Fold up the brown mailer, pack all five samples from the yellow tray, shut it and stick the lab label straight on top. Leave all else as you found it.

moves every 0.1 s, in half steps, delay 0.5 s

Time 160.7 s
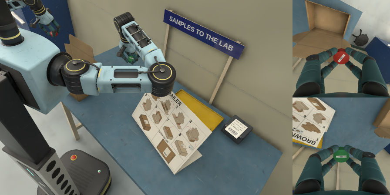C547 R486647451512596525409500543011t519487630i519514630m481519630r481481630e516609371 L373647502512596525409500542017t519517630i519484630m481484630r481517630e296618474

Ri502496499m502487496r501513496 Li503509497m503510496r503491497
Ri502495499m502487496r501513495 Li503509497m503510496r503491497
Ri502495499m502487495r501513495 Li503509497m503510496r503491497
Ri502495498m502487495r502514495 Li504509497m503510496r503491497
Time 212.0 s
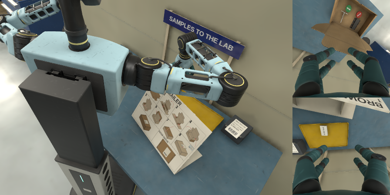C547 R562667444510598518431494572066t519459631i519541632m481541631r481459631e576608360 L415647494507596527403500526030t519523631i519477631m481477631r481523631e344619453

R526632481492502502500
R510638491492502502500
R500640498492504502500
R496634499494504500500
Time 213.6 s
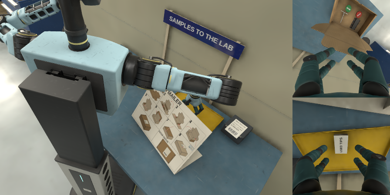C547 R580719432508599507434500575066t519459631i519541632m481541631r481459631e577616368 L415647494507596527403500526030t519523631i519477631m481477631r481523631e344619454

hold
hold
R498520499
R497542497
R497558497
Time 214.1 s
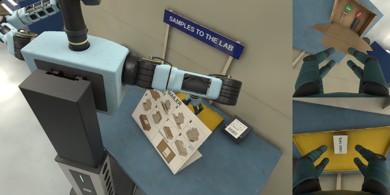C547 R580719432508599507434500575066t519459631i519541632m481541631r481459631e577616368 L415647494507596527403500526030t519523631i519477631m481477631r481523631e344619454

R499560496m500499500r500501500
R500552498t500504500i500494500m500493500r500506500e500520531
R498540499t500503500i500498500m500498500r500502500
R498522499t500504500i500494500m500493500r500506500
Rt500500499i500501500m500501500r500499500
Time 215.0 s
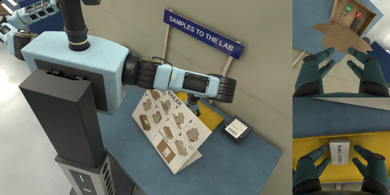C547 R580732432508599507434500575059t519462631i519537632m481537631r481463631e577622376 L416647494507596527403500526030t519523631i519477631m481477631r481523631e344619454

Rt500505500i500495500m500495500r500505500
Rt500505500i500495500m500495500r500505500
Rt500505500i500495500m500495500r500505500
Rt500505500i500495500m500495500r500505500
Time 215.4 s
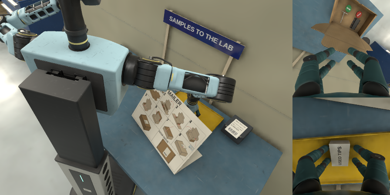C547 R580732432508599507434500575053t519466631i519534631m481534631r481466631e577622376 L415647494507596527403500526030t519523631i519477631m481477631r481523631e344619453

Rt500501500i500499500m500499500r500502500
Rt500504499i500493499m500492498r500508498
Rt500509498i500486497m500486497r500514497
R500494498t500512497i500482495m500482495r500518495
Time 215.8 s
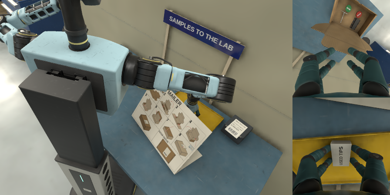C547 R580732432508599507434500575042t519471631i519529631m481529631r481470631e577622376 L415647494507596527403500526030t519523631i519477631m481477631r481523631e344619454

R500468498t500511497
R500436498
R498402500i500484496
R498382499
R498372499502494500500
R500370498504486499500
R500370498503480497500
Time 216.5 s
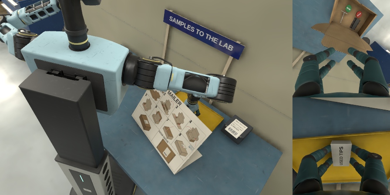C547 R580728432508599507434500575040t519472631i519528631m481528631r481472631e577620373 L416647494507596527403500526030t519523631i519477631m481477631r481523631e344619454

R498370499503478497500
R496370499505476497500
R492370502505476497500e481484451
R482374509505476497500
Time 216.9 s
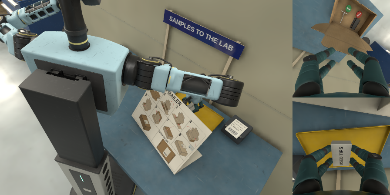C547 R580708432509599508432500574040t519472631i519528631m481528631r481472631e576612363 L415647494507596527403500526030t519523631i519477631m481477631r481523631e344619454

R468380519505478497500
R446396532504478499500
R428410547506478499500
R412428558505476497500
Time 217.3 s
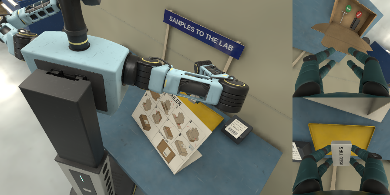C547 R579686432510599513423499564040t519472631i519528631m481528631r481472631e573606353 L416647494507596527403500526030t519523631i519477631m481477631r481523631e344620454

R404438562505476497500
R398446563505476497500
R398448563506478499500
R398448563506478499500
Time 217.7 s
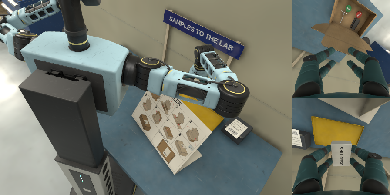C547 R572667437509598517415499553040t519472631i519528631m481528631r481472631e573606352 L415647494507596527403500526030t519523631i519477631m481477631r481523631e344620454

R400448563506478499500
R398448563507478496500e504506619
R404452560507478496500e496500614
R432466540e496496582
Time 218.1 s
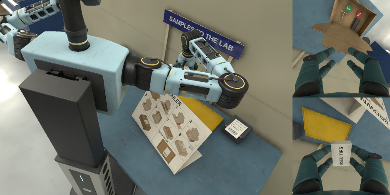C547 R556658448509597521409500541040t519472631i519528631m481528631r481472631e577609365 L415647494507596527403500526030t519523631i519477631m481477631r481523631e344620454

R464482520
hold
R499496496500498502500
R501498496
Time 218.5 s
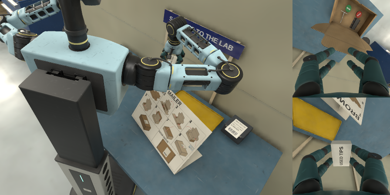C547 R539649460508596525404500529040t519472631i519528631m481528631r481472631e578611384 L415647494507596527403500526030t519523631i519477631m481477631r481523631e344619453

hold
hold
B499504498
B497511494
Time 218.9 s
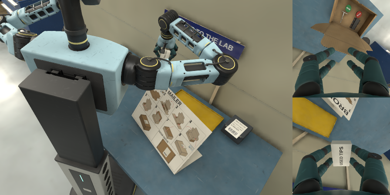C547 R534647462508596526403501526040t519472631i519528631m481528631r481472631e577610390 L415647494507596527403500526030t519523631i519477631m481477631r481523631e344619453

B494520490
B491528487
B489535483
B488542479
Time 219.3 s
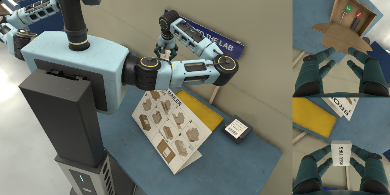C547 R534647462507596526403500525040t519472631i519528631m481528631r481472631e577610389 L415647494507596527403500526030t519523631i519477631m481477631r481523631e344619454

B486549475
B484555473
B483560470
B482564469
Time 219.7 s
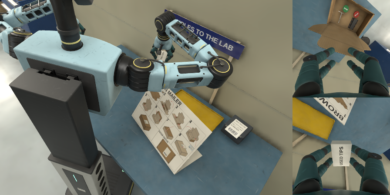C547 R527647459508596526404500529040t519472631i519528631m481528631r481472631e566610384 L409647495508596526404500529030t519523631i519477631m481477631r481523631e335619457

B481567467
B480570466
B480571465
B480571465
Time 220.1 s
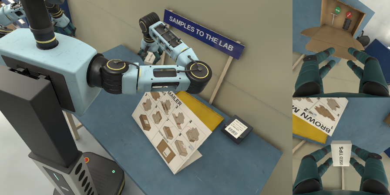C547 R510647452510596525407500536040t519472631i519528631m481528631r481472631e544610375 L395647497510596526407500537030t519523631i519477631m481477631r481523631e319619465

B481570465
B481569466
B482566467
B482562469
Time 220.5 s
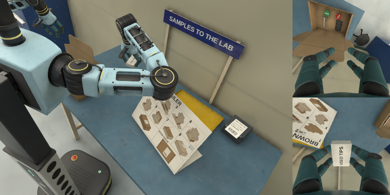C547 R487647446512596524411500545040t519472631i519528631m481528631r481472631e514610366 L377647502513596525411500545030t519523631i519477631m481477631r481523631e299619477

B484557472
B485552475
B487545477
B488538480
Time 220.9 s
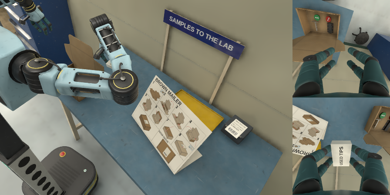C547 R464647442515596523415500553040t519472631i519528631m481528631r481472631e483610359 L360647508515596523416500554030t519523631i519477631m481477631r481523631e280619491

B491531485
B493524489
B496515493
B498507496
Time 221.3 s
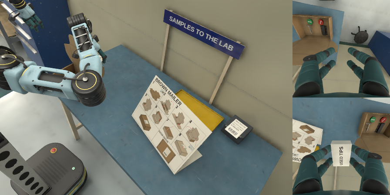C547 R446647440516596522420500560040t519472631i519528631m481528631r481472631e459610356 L348647515517596522420500560030t519523631i519477631m481477631r481523631e267619503

hold
hold
hold
hold
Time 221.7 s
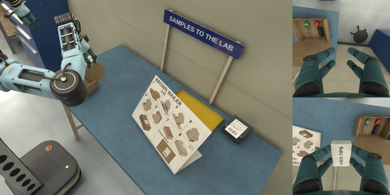C547 R438647440517596521422500562040t519472631i519528631m481528631r481472631e448610356 L342647518518596521422500563030t519523631i519477631m481477631r481523631e261620509

hold
hold
hold
hold
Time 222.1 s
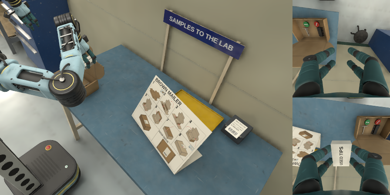C547 R438647440517596521422500563040t519472631i519528631m481528631r481472631e447610356 L343647518517596521422500563030t519523631i519477631m481477631r481523631e260619510

hold
R498508497e501510502 L498508497e503510500
R498522497e501526502 L498524497e501526502
R499542498e501544502 L497544500e501546502
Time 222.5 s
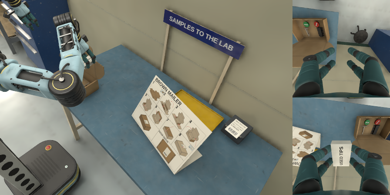C547 R438647440517596521422500563040t519472631i519528631m481528631r481472631e447610356 L342647518517596521422500563030t519523631i519477631m481477631r481523631e260619510

R499554498e500556503 L499554498e501556502
R499556498t500509498i500483495e500560503 L499556498e503560500
R499548498e500552503 L499548498e503552500
R499530498e500534503 L499532498e503536500
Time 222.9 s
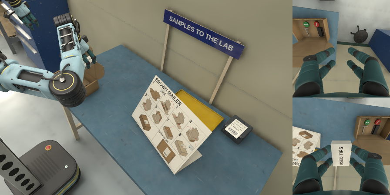C547 R438648440517596521422500563040t519472631i519528631m481528631r481472631e447612356 L342648517517596521422500563030t519523631i519477631m481477631r481523631e260621510

hold
hold
R496500498
hold
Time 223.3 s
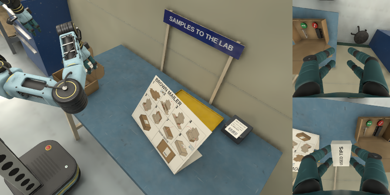C547 R438658440517596521422500563040t519472631i519528631m481528631r481472631e447621356 L342658518517596521422500563030t519523631i519477631m481477631r481523631e260630510

hold
R495502504
R472514530498500501500
R446528561495500504500
R423540587494500505500 L497500500
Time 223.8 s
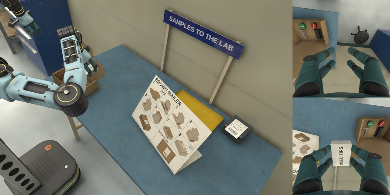C547 R438660440517596521422500563040t519472631i519528631m481528631r481472631e447623356 L342660518517596521422500563030t519523631i519477631m481477631r481523631e261632510

R416544597492500506500e506520636
R415544598494500505500e493520639
R414544597494500505500e482518635
R414544594495500507500e469520632
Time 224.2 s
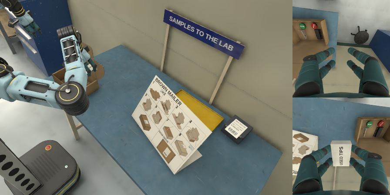C547 R434662444516597520422500563040t519472631i519528631m481528631r481472631e448624362 L342660517517596522422500563030t519523631i519477631m481477631r481523631e261632510

R414544594495498507500e462516622
R417548594495498507500
R419552595495498507500
R432566588495500507500
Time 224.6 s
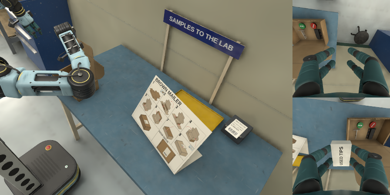C547 R421670461513598515422501563040t519472631i519528631m481528631r481472631e448628385 L342660518517596521422500563030t519523631i519477631m481477631r481523631e261633510

R445584579497500505500
R469604561498500504500
R489618544
R505626529
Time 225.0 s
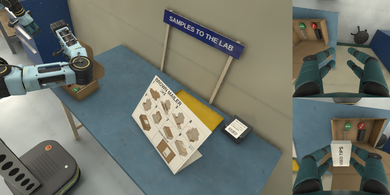C547 R406678478509599510422501562040t519472631i519528631m481528631r481472631e441631406 L342660518517596521422500563030t519523631i519477631m481477631r481523631e261633510

R513628520
R512622511
R508614504e475542504
R504608499
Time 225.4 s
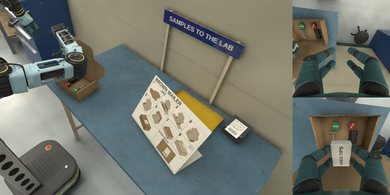C547 R399695490507600507422501562040t519472631i519528631m481528631r481472631e431638418 L342660518517596521422500563030t519523631i519477631m481477631r481523631e261633510

R503600498
R502574496
R502546496
R502526496
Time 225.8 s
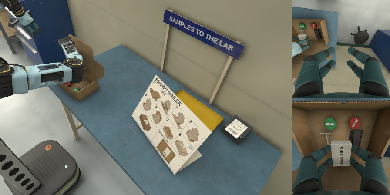C547 R401716493506600507422500562040t519472631i519528631m481528631r481472631e426647419 L342660518517596521422500563030t519523631i519477631m481477631r481523631e261633510

R502520496t500507499i500487497m500487497r500512498
Rt500502500i500496499m500495499r500504499
Rt500499500i500501500m500501500r500499500
Rt500497500i500503500m500503500r500497500
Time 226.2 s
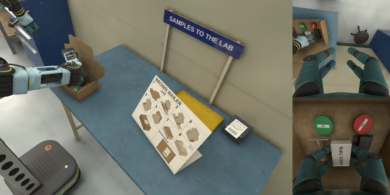C547 R401730493507599508422500562040t519472631i519528631m481528631r481472631e422653420 L342660518517596521422500563030t519523631i519477631m481477631r481523631e260633510

Rt500495500i500505500m500505500r500496500
Rt500494500i500506500m500507500r500495500
Rt500497500m500505500
Rr500498500
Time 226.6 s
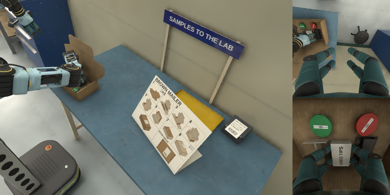C547 R401733493507599508422500562042t519471631i519529631m481528631r481470631e422654420 L342660518518596521422500563030t519523631i519477631m481477631r481523631e260633510

Ri500503500
hold
Ri500503501
hold
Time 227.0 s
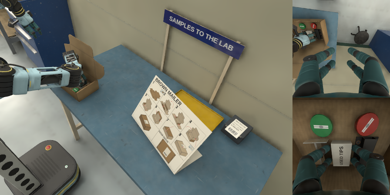C547 R401733493507599508422500562052t519465631i519533631m481534631r481466631e422654419 L342660518518596521422500563030t519523631i519477631m481477631r481523631e260633510

hold
hold
hold
R501500494
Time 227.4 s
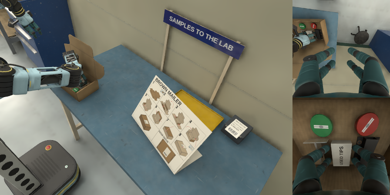C547 R401733493507599508422500562053t519465631i519535631m481535631r481465631e422654419 L342660518518596521422500563030t519523631i519477631m481477631r481523631e260633510

hold
Ri500501500
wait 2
R500458497i500500499 L512500498489488496500
R500416497i500499500 L524502501479478493500
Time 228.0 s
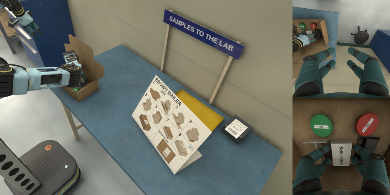C547 R401733493507599508422500562054t519465631i519536632m481535631r481465631e422654419 L342660518518596521422500563030t519523631i519477631m481477631r481523631e260633510

R502384499i500499500 L534504504471468490500
R502380493500498500500t500506500i500494500m500494500r500506500e533448497 L537504504468466489500
R505396478500484503500t500512500i500488500m500488500r500512500 L538504503468464489500
R512414460502470506500t500502500i500497500m500497500r500504500 L538504503467466491500
R527426450503458508500t500505499i500490498m500490498r500510498 L538504503468466492500
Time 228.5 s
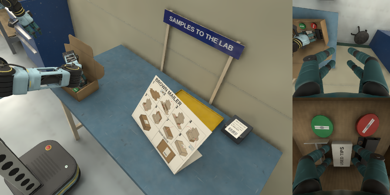C547 R401730493507599508422500562054t519465631i519536631m481535631r481465631e424652419 L343660518518597519420503561030t519523631i519477631m481477631r481523631e262633510

R543426448505454509500t500501500i500498500m500498500r500502500 L538502503468466492500
R556424448506454511500t500506499i500492498m500492498r500508498 L537502501468466492500
R564424452509454511500t500503501i500498501m500498501r500501501 L537500504467466491500
R568426451512454511500t500503499i500495499m500495499r500505499 L534500504467466491500
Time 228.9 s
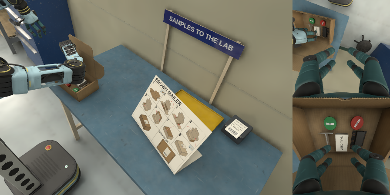C547 R402711491506599510419499559040t519473631i519529631m481528631r481472631e431644415 L349661519521598505411517541030t519523631i519477631m481477631r481523631e267636512

R571428451513454510500t500499501i500501501m500501501r500499501 L535498505467466491500
R574430451515454509500t500500501 L535498505467466491500
R575434456518454506500t500500501 L537498504465468492500e520508502
R575442463519456505500i500501500 L537500504464468493500
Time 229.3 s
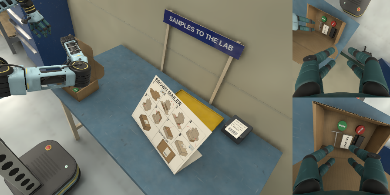C547 R408698483498599514407493536031t519476630i519523630m481523630r481478630e441639403 L356662519526596490406527518030t519523631i519477631m481477631r481523631e272638513

R577452472521458504500r500499500 L536500507464468493500
R580464485522460505500e508486455 L535498508465468495500
R579476496526460507500 L536498510464470493500
R577486507531462506500 L533496509464470493500
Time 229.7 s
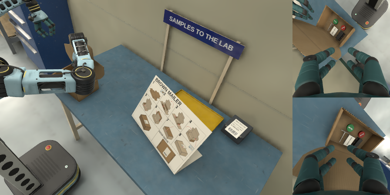C547 R420686475488597520401486509030t519477631i519523631m481523631r481478631e447635388 L362661520534591477406533493030t519523631i519477631m481477631r481523631e276640513

R572494514532464505500 L533494512464470493500
R564502516534466504500 L530492512462470494500
R550508514535468503500 L528490513462472494500
R533516509537468504500 L527494512459474494500
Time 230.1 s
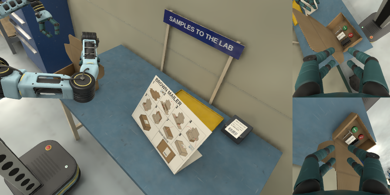C547 R433678471479594528403483482030t519477632i519523631m481523631r481477631e449633379 L369661521542584465411532469030t519523631i519477631m481477631r481523631e279642513

R518520503537468504500 L526496510459474494500
R503520500535468505500 L526500507459474494500
R492520496533470507500 L528504506459474497500
R489514496524478504500 L528510503459476497500
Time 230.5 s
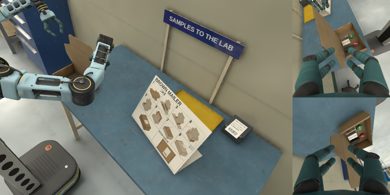C547 R445678474468586539410485458030t519477632i519523631m481523631r481477631e448635377 L375660524552573455419525447030t519523631i519477631m481477631r481523631e283645513

R493508498 L525512503460478498500
L518508501473486498500
L507506499486492498500
hold
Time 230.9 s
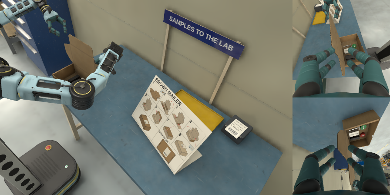C547 R448681475457576549420494440030t519477632i519523631m481523631r481477631e447640375 L380659525561560448429512431030t519523631i519477631m481477631r481523631e285648512

hold
L498498497500500500500
hold
hold
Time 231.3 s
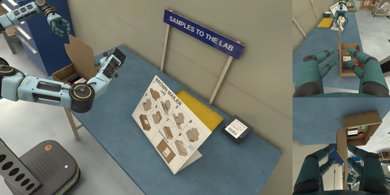C547 R447682475452571551425497434030t519477632i519523631m481523631r481477631e447642375 L384661526567548444437497422030t519523631i519477631m481477631r481523631e288651511

R496498498
hold
R496498498
hold
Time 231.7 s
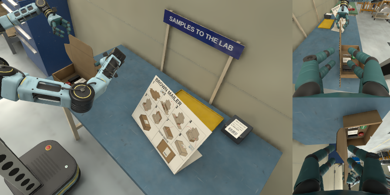C547 R447682475452571551425497434030t519477632i519523631m481523631r481477631e447642375 L384661526568547444438497422030t519523631i519477631m481477631r481523631e287651511

hold
R487516513t500503499i500497499m500497499r500504499 L510506490t499498500i500503500m500503500r500497500
R474534526498500501500t500509497i500489497m500489497r500511497 L522514480t499493498i500511497m500511497r500489497
R465550536t500504499i500496499m500496499r500504499 L533522474498500501500t500498499i500504499m500505499r500496499
R465550536t500508498i500489497m500488497r500511497 L536524471t500492498i500512496m500512496r500488496
R474536526t500497502i500503502m500503502r500496502 L534524473t500500501i500501500m500502500r500499500
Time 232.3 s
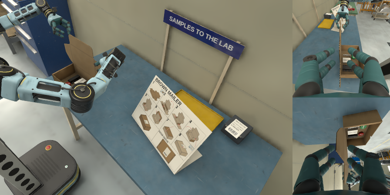C547 R447682475452571551425497434030t519477632i519523631m481523631r481477631e447641374 L384661526568547444438497422030t519523631i519477631m481477631r481523631e287651511

R486518511 L532520472498500501500t500495499i500508498m500508498r500492498
Rt500495501m500507502r500494502 L522514480t500504502i500493503m500492503r500507503
Rt500498500
Rm500502500 Lm500492502
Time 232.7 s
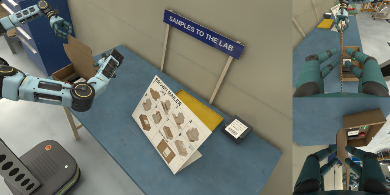C547 R442689480451571551425496434016t519484630i519516629m481516629r481484629e446645379 L389664523568547443438496422018t519518629i519484629m481485629r481516629e290652510

Rt500505500i500495500m500495500r500505500 Lt500496500i500503501m500503501r500497501
Rm500495500 Li500504500m500505500
Rt500505500i500495500m500495500r500505500 Lt500495500i500505500
Rt500505500i500495500m500495500r500505500 Lt500495500i500505500m500505500r500495500
